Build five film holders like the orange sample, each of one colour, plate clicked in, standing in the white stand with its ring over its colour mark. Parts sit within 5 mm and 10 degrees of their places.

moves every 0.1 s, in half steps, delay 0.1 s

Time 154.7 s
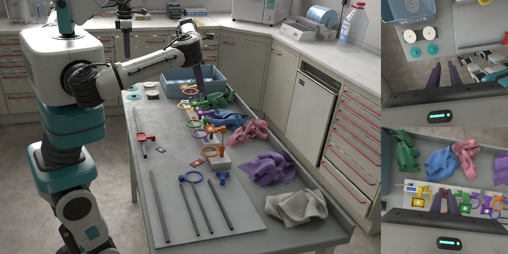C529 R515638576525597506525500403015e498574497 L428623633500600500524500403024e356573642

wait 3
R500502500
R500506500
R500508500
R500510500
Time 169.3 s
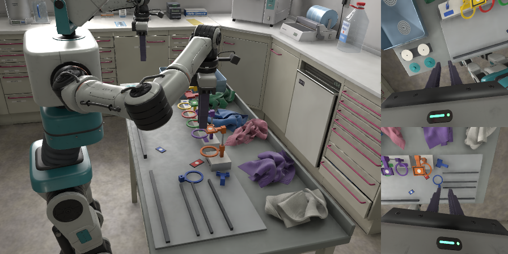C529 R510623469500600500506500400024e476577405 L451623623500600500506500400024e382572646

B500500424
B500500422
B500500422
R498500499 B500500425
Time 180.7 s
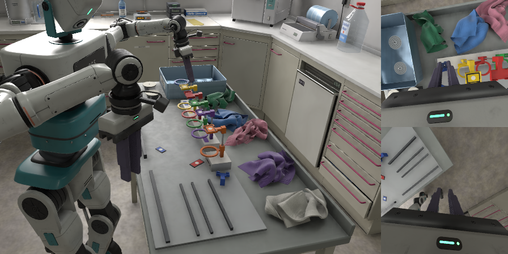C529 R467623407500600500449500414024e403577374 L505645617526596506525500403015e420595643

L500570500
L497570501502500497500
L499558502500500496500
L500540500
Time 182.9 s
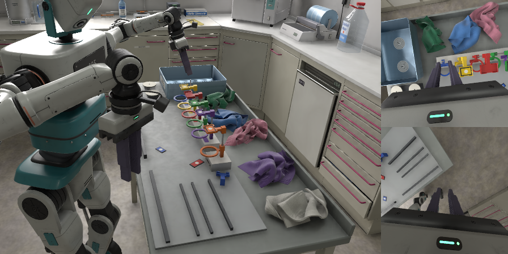C529 R467623407500600500449500414024e403577374 L499630611530595507525500403024e421595643

L432492395499504502500
L434504388498512503500
L438516386499532513500
L440524385497552524500
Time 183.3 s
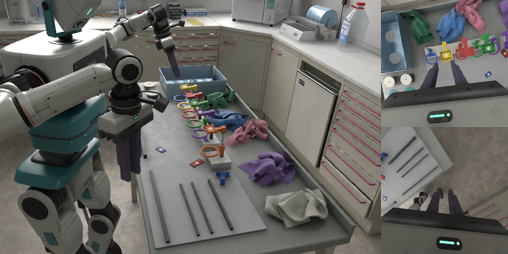C529 R467623407500600500449500414024e403577374 L486628591530595507521500402040e425593643

L445528388499568530500
L451530391502578532500
L457534396508582533500e616454441
L467536399512580530500
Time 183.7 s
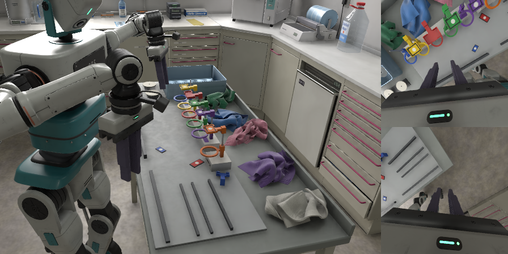C529 R467623407500600500449500414024e403577374 L475634567512599498474501403040e443586637

L476538404515578525500
L483542408518578525500
L495542411521576519500
L505544414521576515500
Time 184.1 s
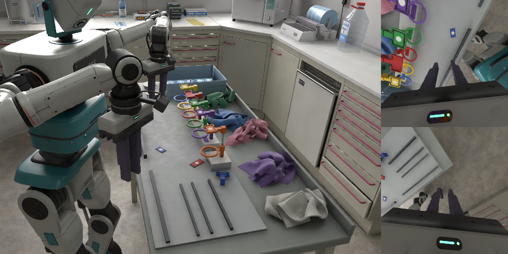C529 R467623407500600500449500414024e403577374 L470642547493599510424501435040e472579615

L514546418523574512500e568504338
L526548420526574506500e545486338
L541550424527576502500e522478341
L553550427527578498500e503482346
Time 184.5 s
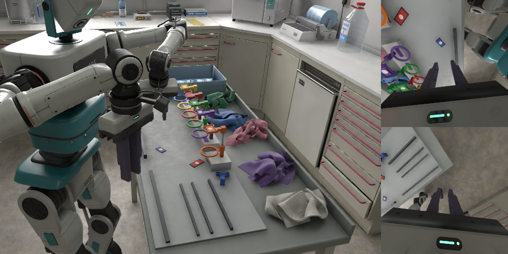C529 R467623407500600500449500414024e403577374 L473651529495594533401500486040e488578580

L567552430527580493500e492502360
L578554435526580488500e486520382
L590556439523574486500e484528409
L598556442518566485500e484528430
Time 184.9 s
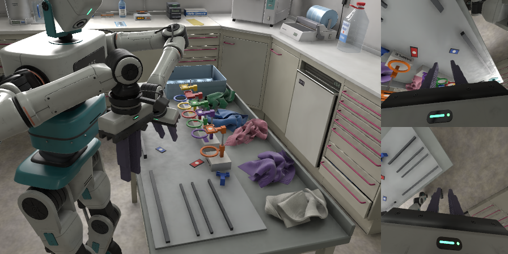C529 R467623407500600500449500414024e403577374 L486662514523584548410500544040e487578549

L599554454512546488500
L590548470504524493500e499540483
L566536486500510496500e503534502
L540524498
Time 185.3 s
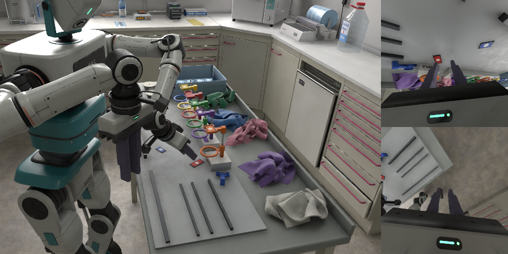C529 R467623407500600500449500414024e403577374 L506674504545577546430499571040e485585538

L521512501
hold
hold
hold
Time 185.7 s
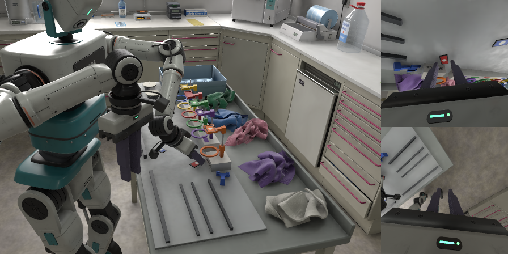C529 R467623407500600500449500414024e403577374 L511677503547576545431500572040e485588538

hold
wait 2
L499506502
L499510502
L499512502
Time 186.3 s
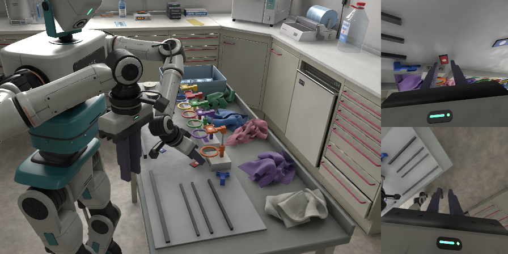C529 R467623407500600500449500414024e403577374 L511677504547576544431500573040e485588539

L500508500
L500506500
hold
hold
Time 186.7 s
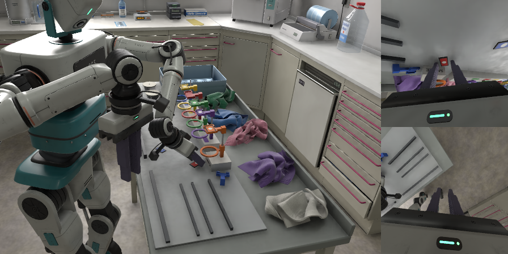C529 R467623407500600500449500414024e403577374 L511679504547576544431500572040e485590538

L500500500499500502483
hold
hold
hold
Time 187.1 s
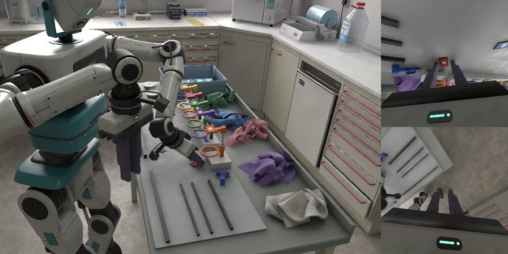C529 R467623407500600500449500414024e403577374 L511679504546577544431500572040e485590539

hold
hold
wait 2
L493492500
L484484500
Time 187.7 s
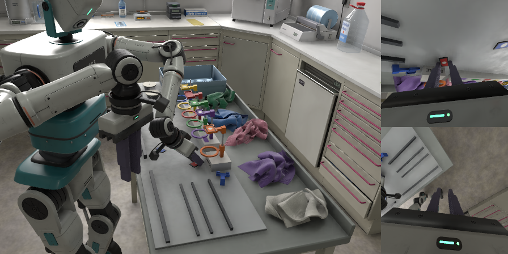C529 R467623407500600500449500414024e403577374 L511679504546577544431500572026e485590539

L470470503
L457454509500496500500
L446432524500484500500
L441416544501470498500e495432516
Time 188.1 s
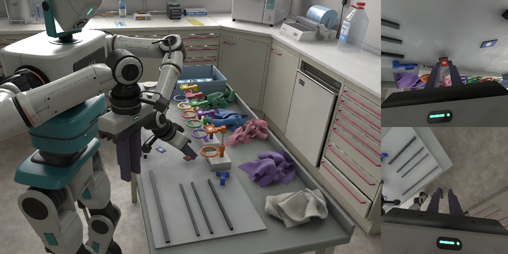C529 R467623407500600500449500414024e403577374 L502669506544577546428500569026e486583541

L450410568501460498500e488404523
L466412584501452498500e490410548
L480420595501450498500e490420564
L491428604500450500500e487428576
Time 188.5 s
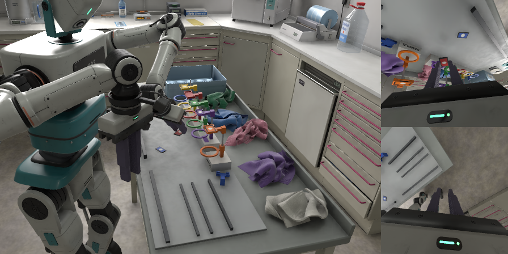C529 R467623407500600500449500414024e403577374 L494652520532577556412502547026e484568547

L503436609501448498500
L509442610501450498500
L515450611503450499500
L518456611503452499500
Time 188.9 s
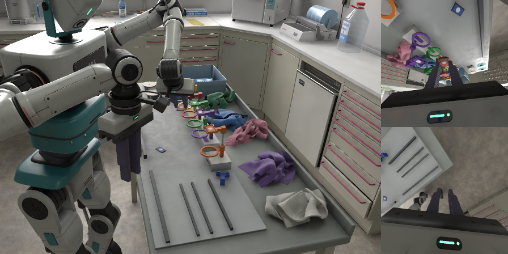C529 R467623407500600500449500414024e403577374 L495638544510577563401504512026e482556566

L522466611501454498500e481492591
L527478607501458498500e480500581
L526500590503472499500e486510562
L521518566503486499500
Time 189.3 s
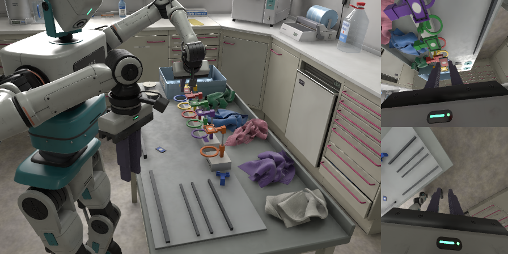C529 R467623407500600500449500414024e403577374 L499632567489577563402504479026e478555587

L514522536
L506518513
hold
L501504498
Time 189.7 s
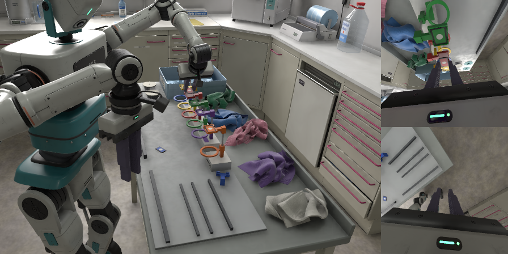C529 R467623407500600500449500414024e403577374 L502637574487576564403504475026e477558593

hold
L500500500
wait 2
L501504498
L499510497
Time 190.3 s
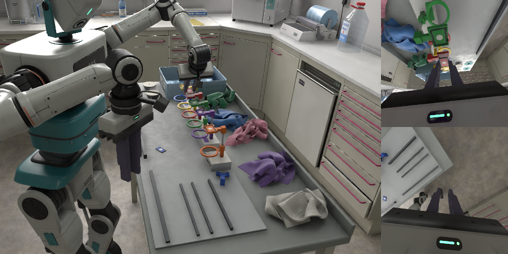C529 R467623407500600500449500414024e403577374 L502637574487576564403505476026e477558593

L499512497
L500510500
L500506500
L500504500501500498506
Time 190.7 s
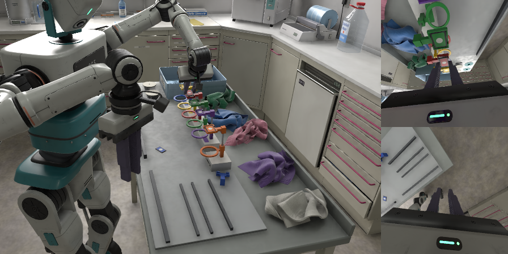C529 R467623407500600500449500414024e403577374 L502639574487576564403505476026e478559592

hold
hold
hold
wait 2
L500498500491502495468
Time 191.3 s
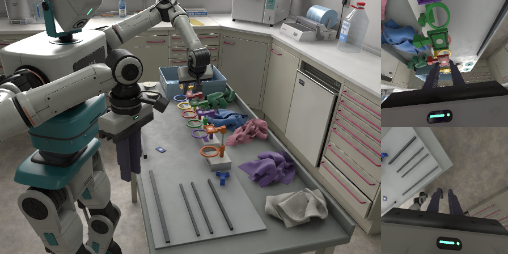C529 R467623407500600500449500414024e403577374 L502639574488576564403505476032e478559592

L502496501484504488500
L503498502472508476500
L506500501459510467500
L507502500451512461500
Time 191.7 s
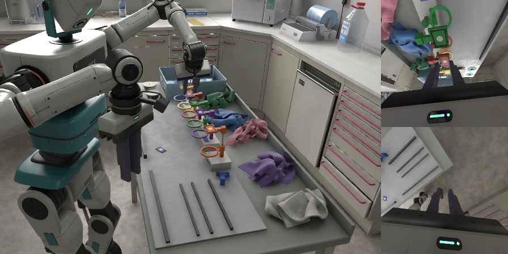C529 R467623407500600500449500414024e403577374 L502639574498583555403512478031e473558601

L507502497447514459500
L507502497453514462500
L504504498461512468500e413598592
L503510499478506482500
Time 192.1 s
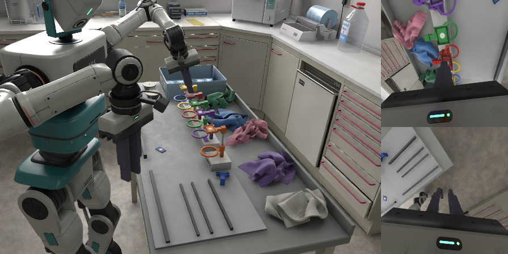C529 R467623407500600500449500414024e403577374 L504639574529594520408533479000e454569628

L502518501e484536519
L501522498500500500500
L499526502
L501530503
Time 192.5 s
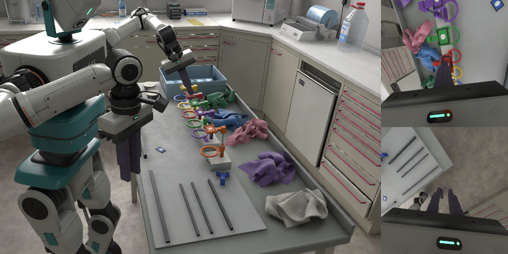C529 R466623407500600500449500414024e403577374 L504641573538592510410539479000e447580635

L501524503
L502522504501498503500
L501522505
hold
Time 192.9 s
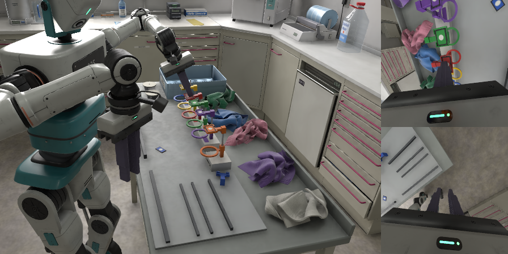C529 R466623407500600500449500414024e403577374 L504643573538592510411540478000e447580635

hold
L504510505
L504496505
L504476505
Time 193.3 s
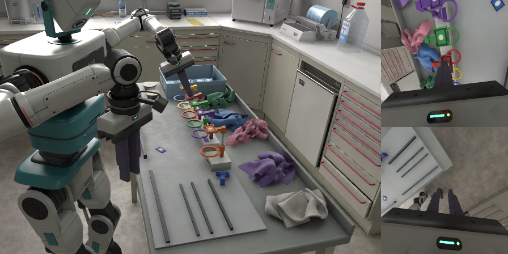C529 R466623407500600500449500414024e403577374 L504643573538592510411539478000e447580635

L508456498
L529440475
L553434450500500500529
L570444430e566424428
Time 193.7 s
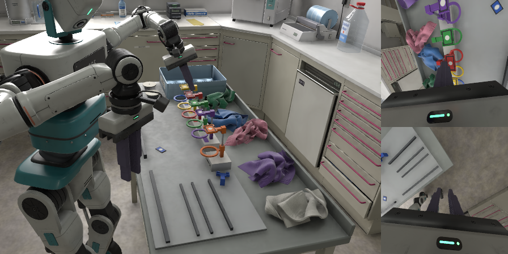C529 R467623407500600500449500414024e403577374 L507634571537592510410538478000e450576632

L575460417
L573470409
L568482401
L562492395
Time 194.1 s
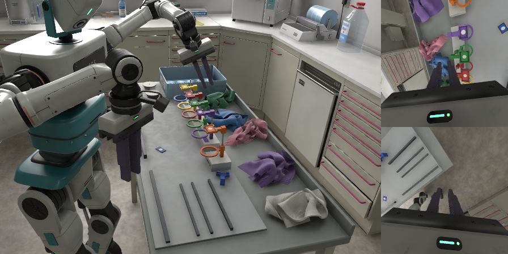C529 R467623407500600500449500414024e403577374 L522624554537593510410538478029e465561615

L557502392
L548512389499504502500e548492391
L541520385497506505500e541502392
L530532383494512510500
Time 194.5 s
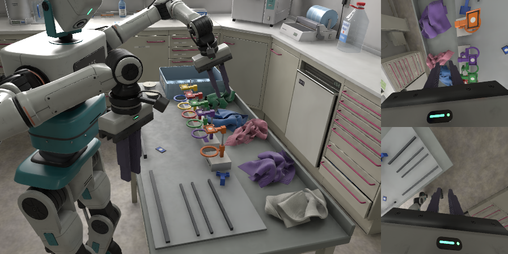C529 R467623407500600500449500414024e403577374 L535624531535593510409537479029e478558591

L518542383493520516500
L507552386492522521500
L498560390491522523500
L489568393493524524500
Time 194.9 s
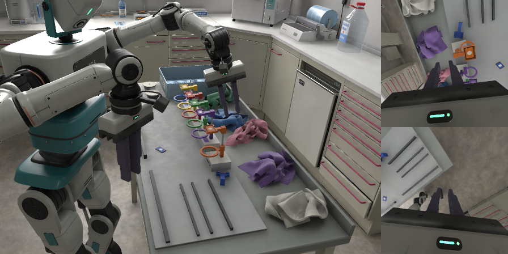C529 R467623407500600500449500414024e403577374 L539632505524597502404524488029e485564569

L482574401496524523500
L477584410497522521500
L474592422496520519500
L477592440497514512500
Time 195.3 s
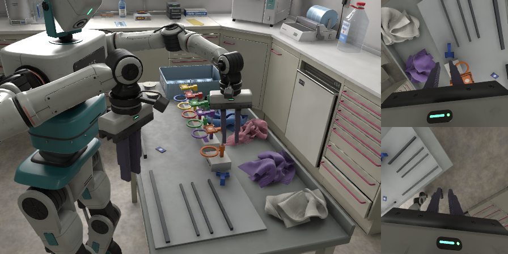C529 R467623407500600500449500414024e403577374 L535651481504600496400504506029e486583541

L482584459499506506500
L490562478
L496538491
L501518498
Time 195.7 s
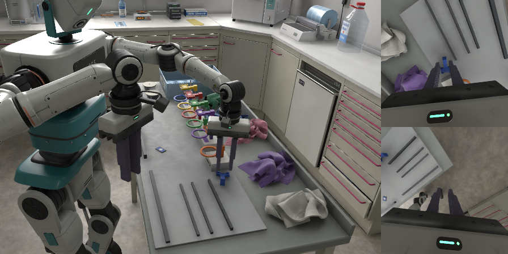C529 R467623407500600500449500414024e403577374 L532665473499600495401500511029e483591533

hold
hold
L500500500
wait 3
L499516502
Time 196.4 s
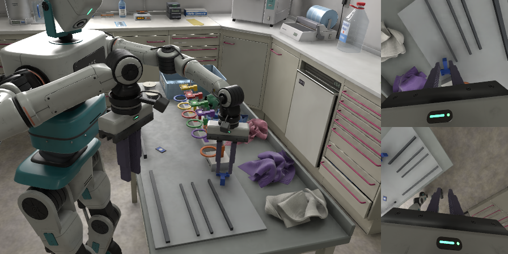C529 R467623407500600500449500414024e403577374 L532668473500600495401500511029e483592533

L499532502498502499500
L499542502
L500540500
L500530500
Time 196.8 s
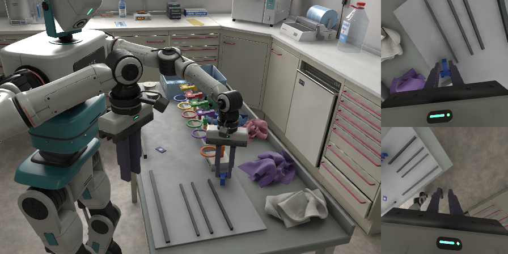C529 R467623407500600500449500414024e403577374 L532673473500600494401501511029e484595534

L500518500
L500510500
hold
hold
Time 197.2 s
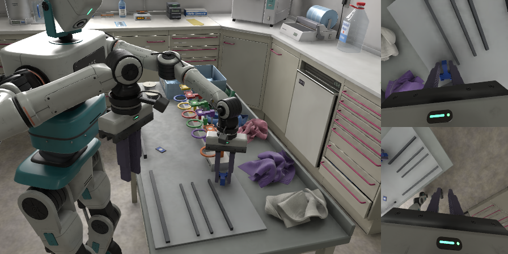C529 R467623407500600500449500414024e403577374 L532678473500600494401501511029e483598533

L500500500500500500471
hold
hold
hold
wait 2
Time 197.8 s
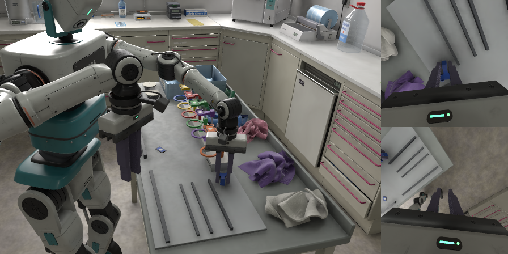C529 R467623407500600500449500414024e403577374 L532678473500600494401501511016e483598533

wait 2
L500490500
L498474499
L489450496
L475430492500498500500
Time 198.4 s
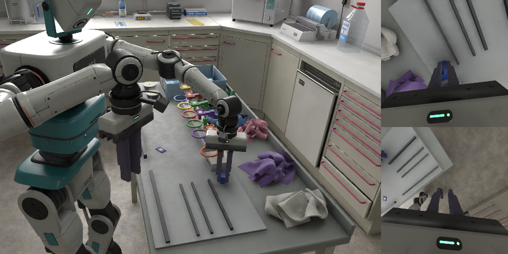C529 R467623407500600500449500414024e403577374 L531675473500600494401501511015e484594535

L446420493502492501500
L420422501503484502500e511426548
L411428528505470503500
L416438559507454504500
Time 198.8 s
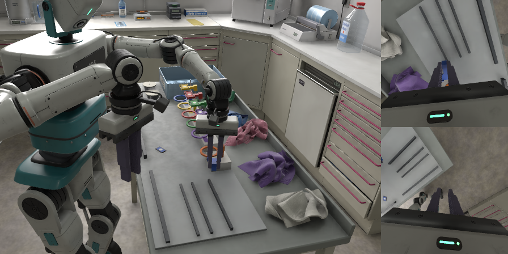C529 R467623407500600500449500414024e403577374 L521660472501600495400501505015e486583542

L429446584509444505500
L441454600510440506500
L452460611510438506500
L461462616510436506500
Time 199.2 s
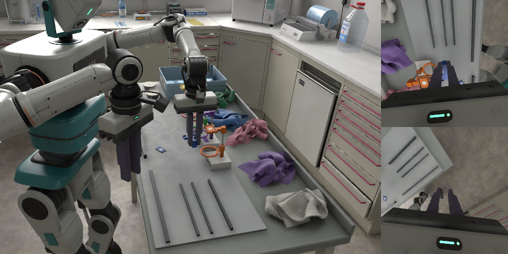C529 R467623407500600500449500414024e403577374 L505648488500600500405500467015e487569560

L467466618509436508500e480462593
L473468619509436508500
L478472619508436510500
L479474620507436511500
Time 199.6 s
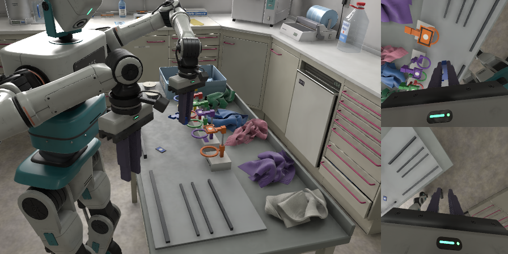C529 R467623407500600500449500414024e403577374 L497640513495600505431500428015e482561582

L484476621506438510500
L487478620506438510500
L491480620506438510500e443514596
L494484620505438512500e438522593
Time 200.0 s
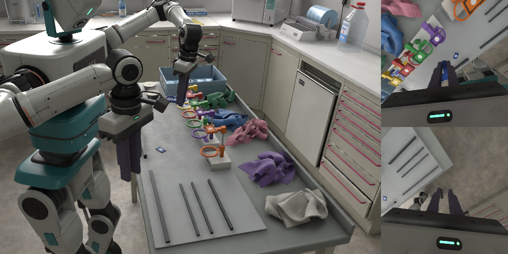C529 R467623407500600500449500414024e403577374 L493634539486599503471499404015e472561605

L498488620503442511500e434530587
L503492620501448510500
L509496622500462507500
L515500623502476504500
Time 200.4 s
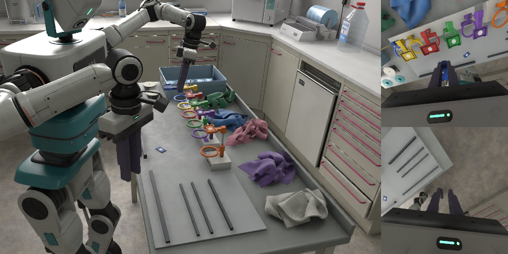C529 R467623407500600500449500414024e403577374 L492631564479598496513499401015e458568624

L520504623503488502500
L524508624
L529514624502500501500
L532518622
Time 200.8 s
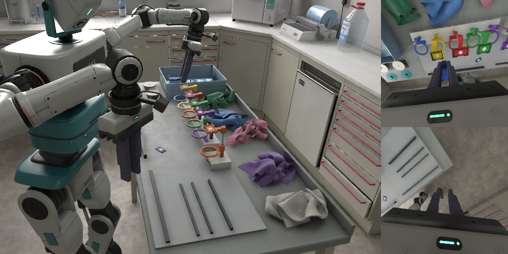C529 R467623407500600500449500414024e403577374 L495632590478597494525499403015e448578634

L532522610e489510507
L529522592e496504502
L520518561
L510512529
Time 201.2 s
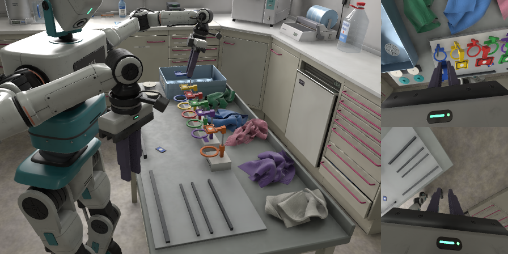C529 R467623407500600500449500414024e403577374 L501636613477597493525499403015e445581636

L506506510
hold
L501502503
hold
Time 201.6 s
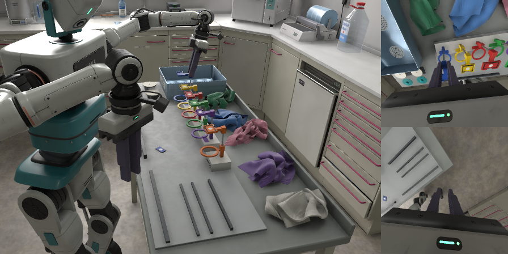C529 R467623407500600500449500414024e403577374 L503638617477597494524500403015e445582636

hold
hold
L500502500
L502506501
L502510501
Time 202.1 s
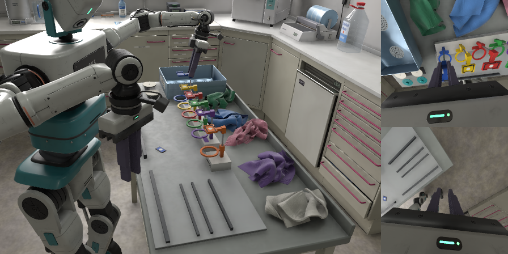C529 R467623407500600500449500414024e403577374 L503638617477597494524500403015e445582636

L502512501
L500512500
L500510500
L500510500
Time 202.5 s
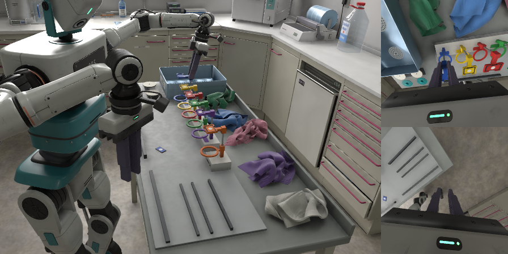C529 R467623407500600500449500414024e403577374 L503641617477597494524500403015e445582636

L500512500
L500512500
L500510500
L500510500
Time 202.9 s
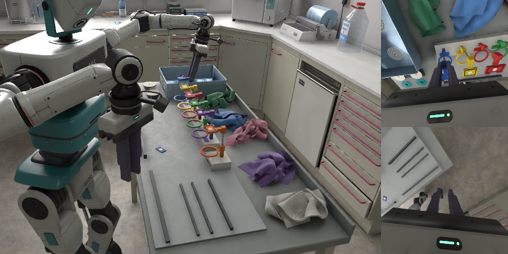C529 R467623407500600500449500414024e403577374 L503643617477597494524500403015e445583636

L500512500
L500510500500500500510
L500504500500500500509
hold
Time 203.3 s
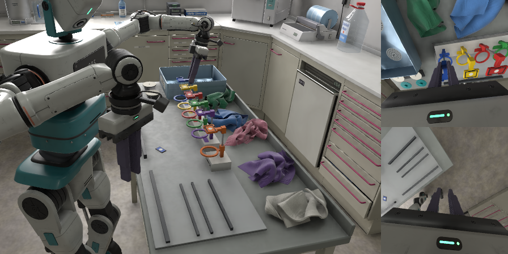C529 R467623407500600500449500414024e403577374 L503645617477597494524500403015e445583636

hold
hold
hold
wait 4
L502490501
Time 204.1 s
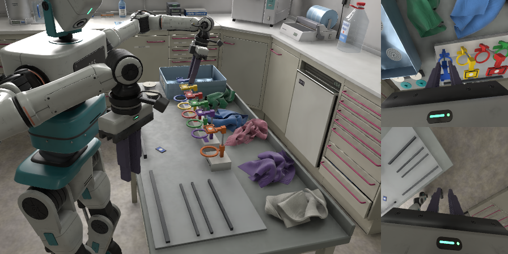C529 R467623407500600500449500414024e403577374 L503645617477597494524500403024e445583636

L504476500
L507450492501506498500
L502428480501514498500e508470491
L483432455499536497500
